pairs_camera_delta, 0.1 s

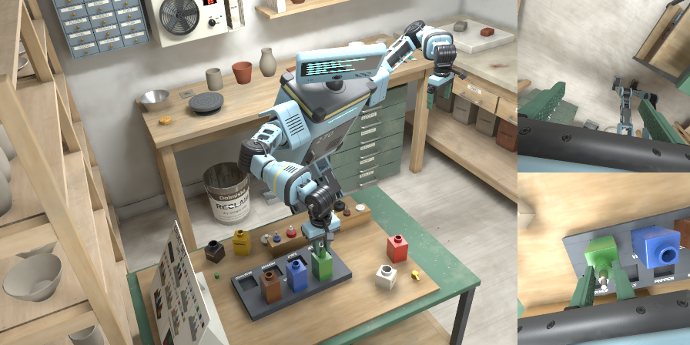R 202 248 1487, 10 81 58, -91 32 -28, 26. L 755 -301 1945, 10 81 58, -78 43 -46, 110. Base. Camera 1238, -10 -81 -58

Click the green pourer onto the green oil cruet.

R: position x=+0 y=-2 z=-1 rotation rx=-0.1 ry=+0.0 rz=+0.0 grip=-26 | L: position x=+0 y=+0 z=+0 | base forward=+0 left=+0 turn_left=+0.0
